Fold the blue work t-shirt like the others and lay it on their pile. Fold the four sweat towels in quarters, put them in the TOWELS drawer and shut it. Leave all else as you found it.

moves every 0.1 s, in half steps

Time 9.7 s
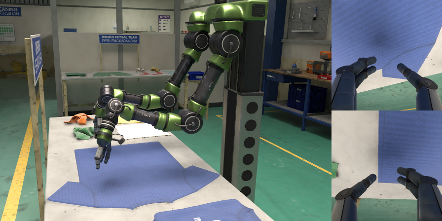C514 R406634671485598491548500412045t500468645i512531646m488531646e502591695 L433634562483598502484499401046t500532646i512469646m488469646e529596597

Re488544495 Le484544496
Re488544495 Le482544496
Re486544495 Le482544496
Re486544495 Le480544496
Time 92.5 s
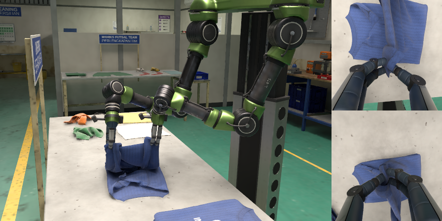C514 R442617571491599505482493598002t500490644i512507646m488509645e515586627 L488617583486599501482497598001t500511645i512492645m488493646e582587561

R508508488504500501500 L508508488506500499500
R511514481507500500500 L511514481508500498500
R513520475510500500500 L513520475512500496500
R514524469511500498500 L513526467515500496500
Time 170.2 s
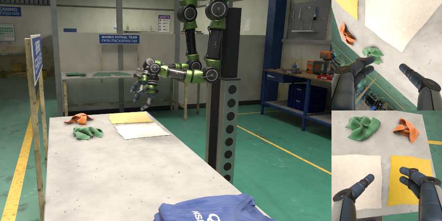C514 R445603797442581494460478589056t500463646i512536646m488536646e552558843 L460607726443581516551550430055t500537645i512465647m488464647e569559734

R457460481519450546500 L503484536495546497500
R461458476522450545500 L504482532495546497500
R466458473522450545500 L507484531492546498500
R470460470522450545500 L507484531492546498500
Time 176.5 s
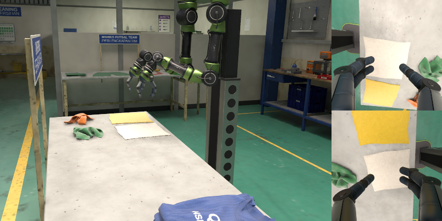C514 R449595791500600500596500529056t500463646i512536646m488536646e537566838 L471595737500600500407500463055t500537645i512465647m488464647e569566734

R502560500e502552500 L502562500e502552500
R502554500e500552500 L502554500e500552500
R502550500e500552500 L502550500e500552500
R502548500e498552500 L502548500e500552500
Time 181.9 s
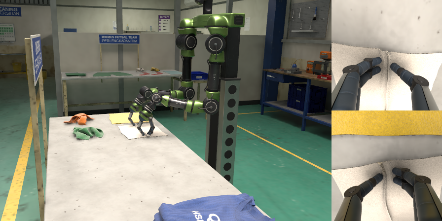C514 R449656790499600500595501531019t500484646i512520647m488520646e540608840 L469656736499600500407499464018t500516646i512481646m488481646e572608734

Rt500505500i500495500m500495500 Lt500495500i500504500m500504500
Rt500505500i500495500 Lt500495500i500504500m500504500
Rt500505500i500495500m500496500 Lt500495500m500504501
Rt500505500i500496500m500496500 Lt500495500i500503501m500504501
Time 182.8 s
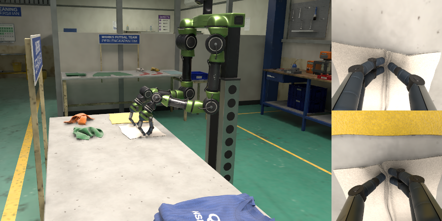C514 R449656790499600500595501531006t500489646i512511647m488512647e540608840 L470656736499600500407499464006t500511646i512488647m488489647e572608734

Ri500494500m500494500 Lt500491497i500504498m500505498
Rt500501500i500499500 Lt500481492i500511495m500511495
Rt500506498i500495498m500496498 Lt500472485i500517491m500517490
Rt500517493i500488495m500489495 Lt500472484i500519491m500520490
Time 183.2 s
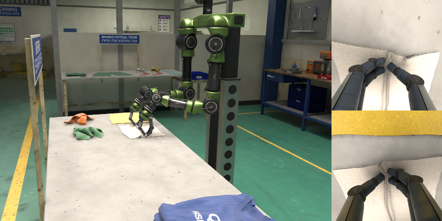C514 R449656790499600500595501531004t500488646i512509647m488509647e540608840 L469656736499600500407499464002t500509645i512489646m488490646e572608734

Rt500525487i500481491m500482491 Lm500519490
Rt500527484i500478489m500480490
hold
Lm500519491
Ri500479490
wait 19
R501494502 L502494499
R501480502 L504480499
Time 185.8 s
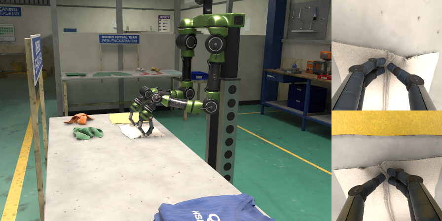C514 R449656790500600500595500531002t500490645i512509646m488508646e540608840 L470656736499600500407499464002t500508645i512490646m488490646e572608734

R501460502 L502462499
R502442500 L504444501
R506430501 L504432501
R506424501 L504426501
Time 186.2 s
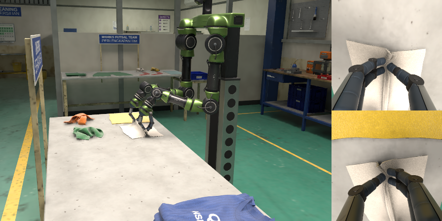C514 R449647790499600500595501531001t500490645i512509646m488508646e539608839 L470647736499600500407499464002t500508645i512490646m488490646e571608734

R505424503 L504424501
R507424504 L504426501
R511426505 L510428502500502500500
R519428507 L516428504
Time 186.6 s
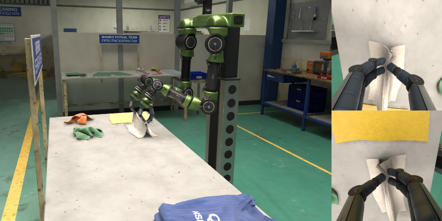C514 R450634791499600500595501531001t500490645i512509646m488508646e537608838 L471634736499600500406499465002t500508645i512490646m488490646e569608734

R528430511 L525430506500504500500
R538434514500502500500 L533432510
R544438515 L538438512500504498500
R544446515 L540444512
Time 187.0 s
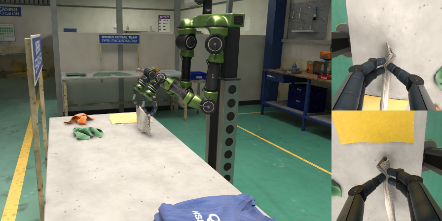C514 R456622793499600500595501530001t500490645i512509646m488508646e538608839 L476623738499600500406499467001t500508645i512490646m488490646e568608735

R537456515 L536454511
R532466514500502498500 L531464510500502500500
R520480509 L519478505
hold
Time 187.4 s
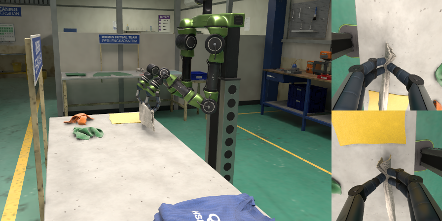C514 R461617795500600500596500529001t500490645i512509646m488508646e539608839 L480617739499600500405499468001t500508645i512490646m488490646e569608735

hold
R502498500
hold
hold
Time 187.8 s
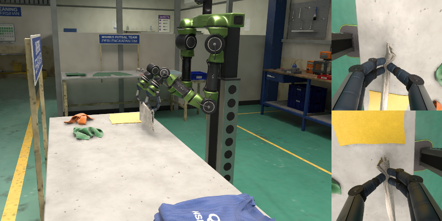C514 R461617795500600500596500529001t500490645i512509646m488508646e539608839 L480617739499600500405500468001t500508645i512490646m488490646e569608735

L502500500
hold
hold
hold
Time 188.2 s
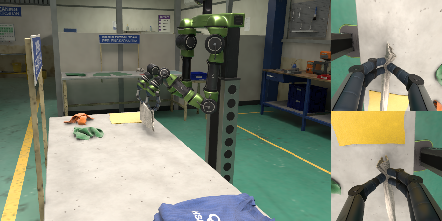C514 R461617795500600500596500529001t500490645i512509646m488508646e539608839 L480617739500600500405500468001t500508645i512490646m488490646e569608735

hold
hold
hold
hold
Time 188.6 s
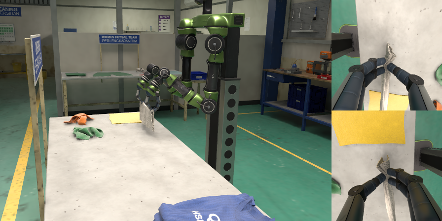C514 R461617795500600500596500529001t500490645i512509646m488508646e539608839 L480617739500600500405500468001t500508645i512490646m488490646e569608735

hold
hold
hold
hold
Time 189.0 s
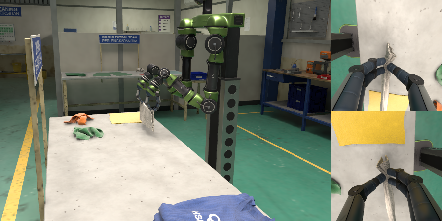C514 R461617795500600500596500529001t500490645i512509646m488508646e539608839 L480617739500600500405500468001t500508645i512490646m488490646e569608735

R505500503 L508498502500500498500
R511500505500500498500 L514498503501500496500
R517500506501500496500 L519500505501500496500
R523500508501500494500 L521500505501500494500
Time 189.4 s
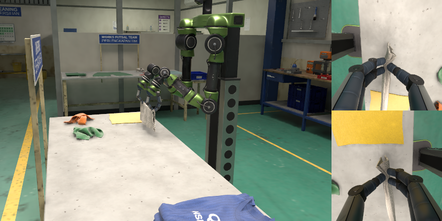C514 R463617796501600500596499529001t500490645i512509646m488508646e540608840 L482617740501600501405502468001t500508645i512490646m488490646e569608735

R525500508504502493500 L525502506501500494500
R526500511504502493500 L527502509502500492500
R530502512504502493500 L531502510502500490500
R532504512502500490500 L533502510502500490500
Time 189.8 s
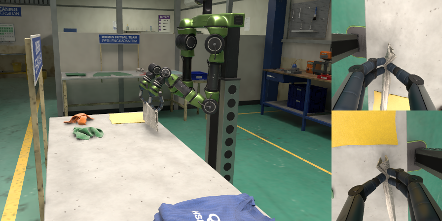C514 R468617797506600502596494528001t500490645i512509646m488508646e541608841 L487617741506600502405506468001t500508645i512489646m488490646e571608734

R536504513503500488500 L536504511504500491500
R538506514505502489500 L540506514505500489500
R544508515505502487500 L544510515505500487500
R545512517505502487500t500525486 L546512515504500484500
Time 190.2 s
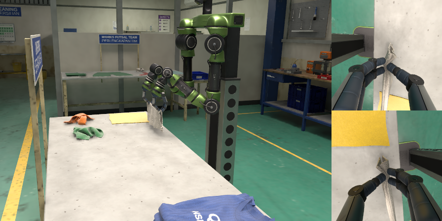C514 R474619799513599504595486527001t500490645i512509647m488508646e543608842 L493619744513599505406514468001t500508645i512489646m488490646e574608734

R547518518506500485500 L548518516504500484500
R545522517506500485500 L546522515506500485500
R530526512506500485500 L533526510506500485500
R513528505506500483500 L514528503506500483500
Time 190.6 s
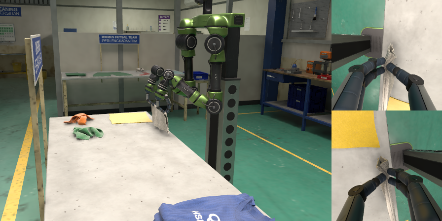C514 R481623802521597507594477527001t500491645i512509647m488509646e547607845 L500623746522597507408523469001t500508645i512489646m488490646e577608733

R490532498506500483500 L491530496506500483500
R473534491506500483500 L472534489506500483500
R462534488506500483500 L463534485506500483500
R460532486506500483500 L460534486506500483500
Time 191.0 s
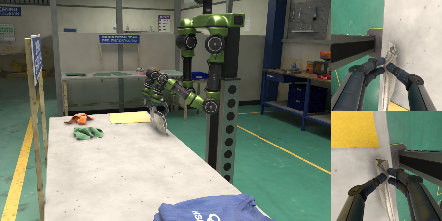C514 R477628800531594511591467526001t500491645i512509647m488509646e542608841 L496628744532594511411533470001t500507645i512489646m488490646e572608734

R460530486506500483500 L462530486504500484500
R462530486506500485500 L464528487504500484500
R462528486506500485500 L463528485506500485500
R462528486504500484500 L462528486506500485500
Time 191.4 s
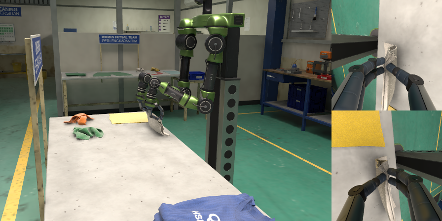C514 R470634798541590514587457524001t500491645i512509647m488509646e533608836 L489634742541590514415543471001t500507645i512489646m488490646e563608735

R460528488504500484500 L461528484506500485500
R460528488505500487500i500478489 L460528486505500487500
R462528486505500487500 L460528486505500487500
R462528486505500487500 L462530486503500486500
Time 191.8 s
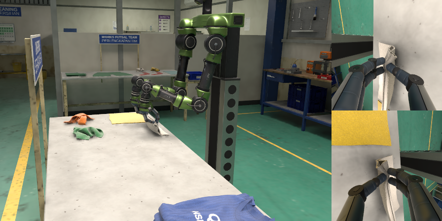C514 R464639796549586517583449523001t500491644i512510647m488509646e524607831 L483639740549586517419551473001t500507645i512488647m488489647e554606734

R462528486505500487500 L462530486503500486500
R462530488505500487500 L463530485503500486500
R464530489503500486500 L462528486505500487500
R464530489503500486500 L464528487505500487500
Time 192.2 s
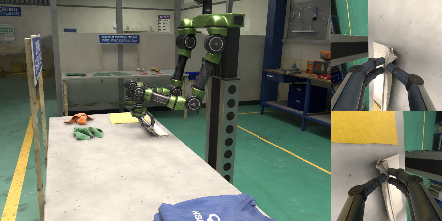C514 R457644794556581519578441522001t500491644i512510647m488509647e516605827 L476644738556581519424559474001t500507644i512488647m488489647e545604734

R464528487505500489500 L464528487505500487500i500520490
R464528487505500489500 L465530485505500489500
R464526487504500491500 L464528487502500490500
R466524487502500492500 L466526487502500492500
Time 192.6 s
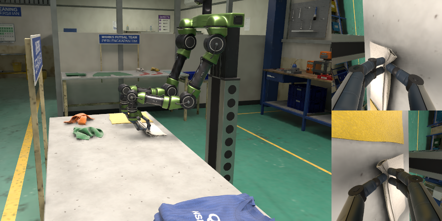C514 R451649791562576522573435520001t500492644i512510647m488509647e507602823 L470649736562576521428565476001t500506644i512488647m488489647e535600732

R469522490501500494500 L468522488501500494500
R471522491501500494500 L472520489503500495500
R475518492501500494500 L475518492503500495500
R477516492 L477516492
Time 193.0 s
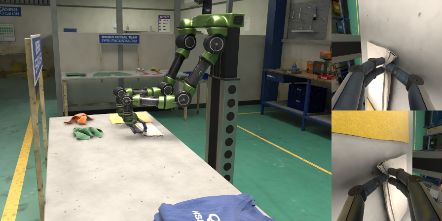C514 R446653790565573522570432519001t500492644i512510647m488509647e500599820 L465653734565573522431569477001t500506644i512488647m488489647e528596731

R481514493503500497500 L479514493501500496500
R483512494503500497500 L483512492
R485510494 L487510493500500498500
R486508497500500498500 L489508495500500498500
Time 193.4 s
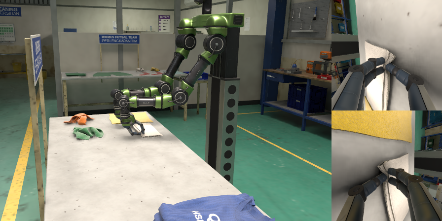C514 R442655788566571523569430518001t500492644i512510648m488509647e495596817 L461655733566571523432570477001t500506644i512488647m488489647e523593730

hold
R498502500 L498502500
hold
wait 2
R504496501t500520489i500480490m500482491 L504498499t500479488i500518491m500518491
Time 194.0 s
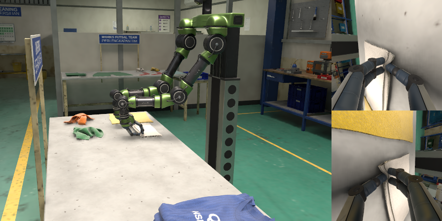C514 R442656788567571523569430518001t500492644i512510648m488509647e494595817 L461655733567571523433571477001t500506644i512488647m488489647e521592730

R506494501t500507496i500492495m500494496 L506494500t500493495i500507496m500507496
R508492502t500492500i500506498m500507499 L506492501t500510500i500496499m500495499
R508492502t500486502i500510499m500511500 L508492502t500516502i500492500m500491500
R508492502t500485502i500511500m500511500 L508492502t500517502i500491500m500490500
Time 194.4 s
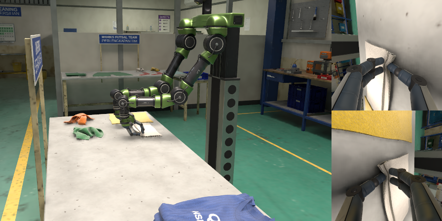C514 R442655788566571523569430518011t500486644i512514646m488515646e495596817 L461655733567571523433570477012t500513644i512485646m488485646e522593730

R508492502 L510492502
R508492502t500497500i500503500m500503500 L508492502t500504500i500497500m500497500
R506492501t500498500 L508494502
Rt500500501m500499500 Lm500501500
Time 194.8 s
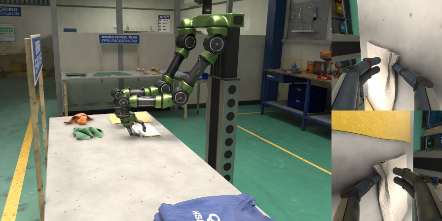C514 R443654789566571523569430518028t500477645i512521646m488522647e496596818 L462654733567571523433570477028t500523645i512479646m488478646e523594731

R504496501t500501500 Lt500499500
hold
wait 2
R498498500 L498496500
R492496498 L492494498
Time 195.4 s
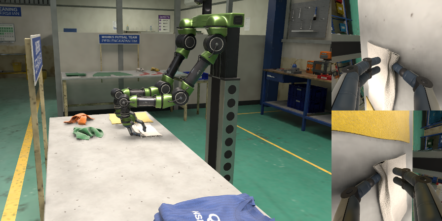C514 R443653789567571523569430518026t500478645i512521646m488521646e496596818 L462653733567571523433571477027t500522645i512479646m488479646e523594731

R487494495 L487494495
R485492494 L485494494
R483492494 L483492494
R481490493 L481490493
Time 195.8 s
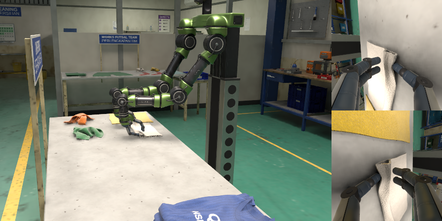C514 R441652788567571523568429518026t500478645i512521646m488521646e493595816 L460652732567571523433571478027t500522645i512479646m488479646e520592730

R481490493 L481488493
R479486493 L481488493
R483486494500500502500 L483486494498498501500
R485484494499502504500 L485484492495496503500
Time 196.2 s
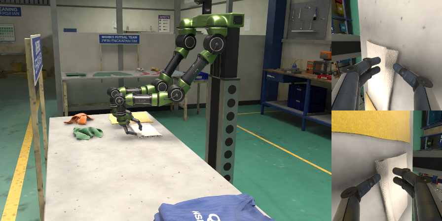C514 R437651787567571523569430518026t500478645i512521646m488521646e490592815 L456651731567571523433570477027t500522645i512479646m488479646e517589729

R487480495498502508500 L490478491492492506500
R491478496497502512500 L493474486487488511500
R493474496496500516500 L497470481484486515500
R495474495494500515500 L502468476482484514500
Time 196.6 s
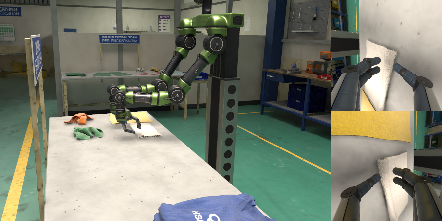C514 R434647786562575522573434519026t500478645i512521646m488521646e491593815 L454647729561576522431565468027t500522645i512479646m488479646e519591729

R493472494494500517500 L505466472482484514500
R495472495494502515500 L506468468484486515500
R497474495496502516500 L509472465484486515500
R501474496496502516500 L511474464482484514500
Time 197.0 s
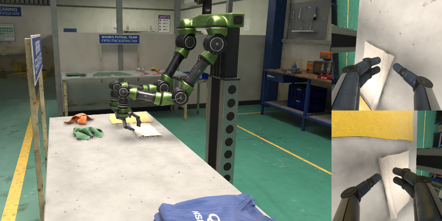C514 R433643785555581518579442520026t500478645i512521646m488521646e494595816 L454642723552583519429555456027t500522645i512479646m488479646e524594729

R505478497496500517500 L515478463482478514500
R507480498494500517500 L520482462482472514500
R511482499494500517500 L525486459482468514500
R515482498494500517500 L530488454480464514500
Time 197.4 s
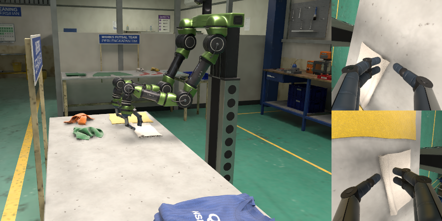C514 R433640784546587516584451522026t500478645i512521646m488521646e498598818 L457639716542589517432543440027t500522645i512479646m488479646e530597728

R519482499496500517500 L535488449480462516500
R521484497496500517500 L538488446482460516500
R525484498494500517500 L543490443482460516500
R527484498494500517500 L545490441482460516500
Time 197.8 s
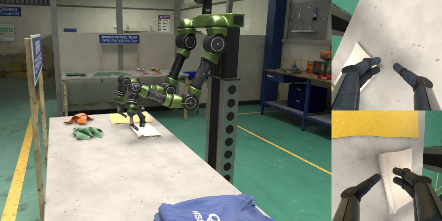C514 R436637783537592513589461523026t500478645i512521646m488521646e505601821 L462637707529594515445529421027t500522645i512479646m488479646e538601728

R529486499494500517500 L549492442480462516500
R529488499494500515500 L549494442480462516500
R529490499494500515500 L551494445480462516500
R529492499494500517500 L548496446482460516500
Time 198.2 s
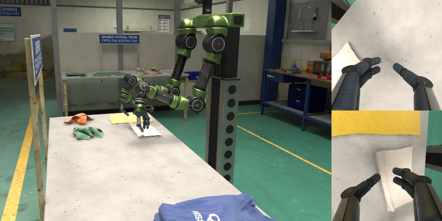C514 R441635783527596509593471525026t500478645i512521646m488521646e512604824 L470636697517598509463515408027t500522645i512479646m488479646e548604728

R529494501494500517500 L546496448484462515500
R527496500494500515500 L545498451485462511500
R523498499495500513500 L543498453490464508500
R521498499495500513500 L542502457492466506500
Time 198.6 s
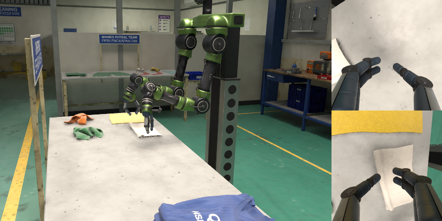C514 R445634783518598506595481525026t500478645i512521646m488521646e520606827 L478636688508600504485505401027t500522645i512479646m488479646e555606728

R522500501497500514500 L539502458495468505500
R522500501497500514500 L541504461495468503500
R522500501497500512500 L540506463497468503500
R520500501495500511500 L539506466497470503500
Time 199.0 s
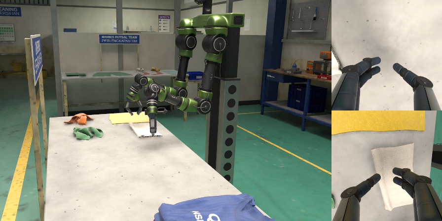C514 R448634782510599504596489526026t500478645i512521646m488521646e526607831 L484637680504600502504502400027t500522645i512479646m488479646e558607728

R518500500496500509500 L534506469497474503500
R516502502496500509500 L531506473497476503500
R514502501498500508500 L529506476497478503500
R514502501498500508500 L528506478497480503500
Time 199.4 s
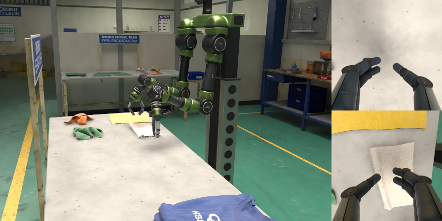C514 R451635782505600502596495526026t500478645i512521646m488521646e531608834 L490638675501600501519501402027t500522645i512479646m488479646e560607728

R512502501498500508500 L525506482498482501500
R512502501497500505500 L522506485498484501500
R510502502497500505500 L517506488498486501500
R508502502 L515504489500488502500
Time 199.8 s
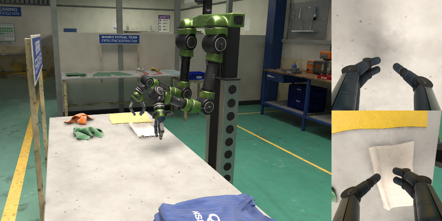C514 R453635782501600500597499526026t500478645i512521646m488521646e534608836 L493639672500600500529500404027t500522645i512479646m488479646e562607728

R506502501499500504500
L507500498
hold
hold
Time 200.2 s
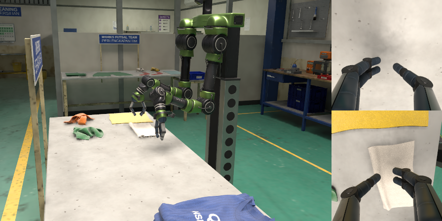C514 R453636782500600500597500526026t500478645i512521646m488521646e535608837 L495640671500600500532501405027t500522645i512479646m488479646e562607728

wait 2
B500499500
B500495500
B499486500
B499476500
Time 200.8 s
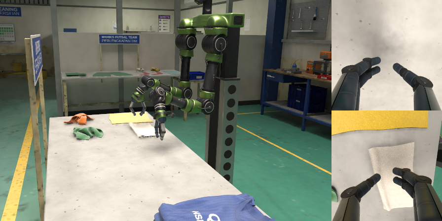C514 R453636784499600500597500526026t500478645i512521646m488521646e534608839 L494640673500600501532501405027t500522645i512479646m488479646e561607730

L500494508498500500500 B499467500
B499458500
B498450500
B498443500
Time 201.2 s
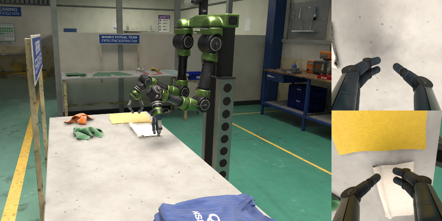C514 R447636801500600500597500526026t500478645i512521646m488521646e529608856 L489639690500600500532500405027t500522645i512479646m488479646e556607747

B497439500
B497435500
B497432500
B498431500
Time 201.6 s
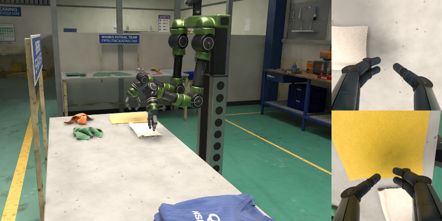C514 R439636828500600500597500526026t500478645i512521646m488521646e521608882 L481639717500600500532500405027t500522645i512479646m488479646e548607773

B498431500
B498433501
B497437501
B497442500
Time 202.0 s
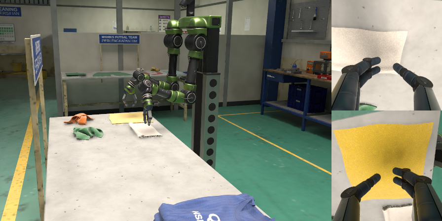C514 R430636856500600500597500526026t500478645i512521646m488521646e512608910 L472639745500600500532500405027t500522645i512479646m488479646e539607801

B498448500
B499455500
L501502496 B499463500
L501502496 B499472500
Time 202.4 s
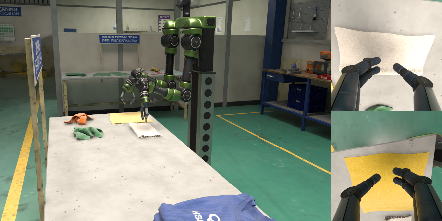C514 R424636875500600500597500526026t500478645i512521646m488521646e506608929 L466639764500600500532500405027t500522645i512479646m488479646e533607820

B499482500
B499491500
hold
hold
